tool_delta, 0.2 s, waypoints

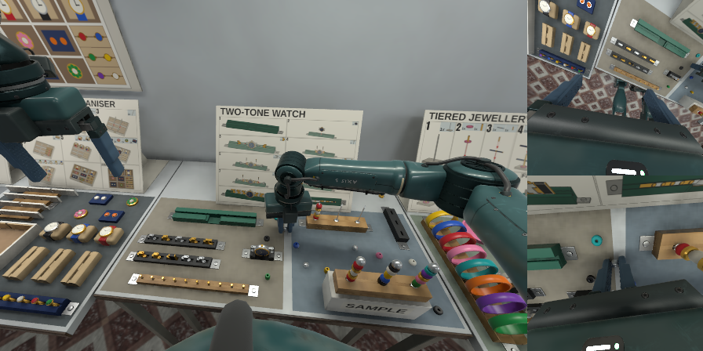R 60 479 345, 0 100 0, 100 0 8, 15. L -300 204 257, 0 100 1, 99 0 11, 110. Base. Camera 493, 0 64 77, 100 0 0

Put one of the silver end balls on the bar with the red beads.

R500500500500500500486 B500500500
